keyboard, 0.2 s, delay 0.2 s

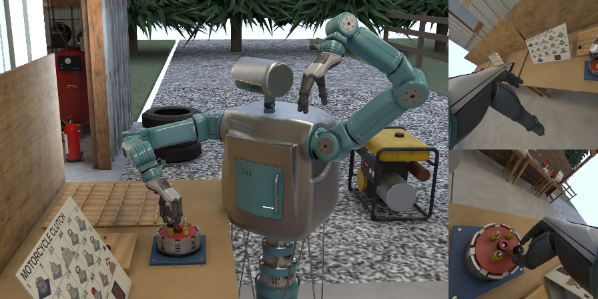R -165 665 1511, 0 100 0, 74 0 -67, 16, tips 15 25 124, 15 68 125, 7 43 74. L 238 280 1400, 0 100 0, 63 0 78, 96, tips 15 12 123, 21 -106 124, 4 -106 125. Base. Camera 776, 0 28 96, 100 0 0

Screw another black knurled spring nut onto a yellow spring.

R> a28 r4 s3 e6 z2
